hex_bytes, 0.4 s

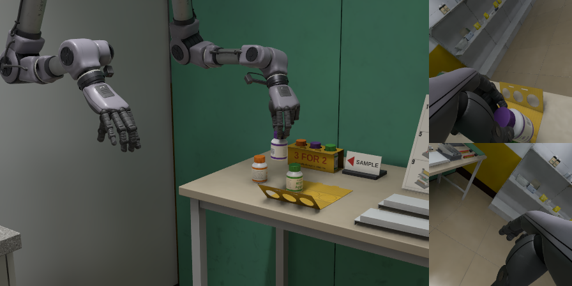R -236 404 1540, 0 100 0, 75 0 -66, 96, tips 15 -12 123, 26 105 124, 5 106 125, -16 106 122, -40 102 103. L 180 493 1937, 0 100 0, -24 0 97, 27, tips 15 -23 124, 22 -66 125, 5 -65 125, -12 -41 58, -27 -38 54. Base. Camera 676, -1 26 97, 100 2 0

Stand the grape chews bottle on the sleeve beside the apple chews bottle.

8008008008008008000008008008008008008008008008008008008008008008004D45F872E7FA803931E008008008008008008008008008007FF7F77F07FF7F87F0800800800
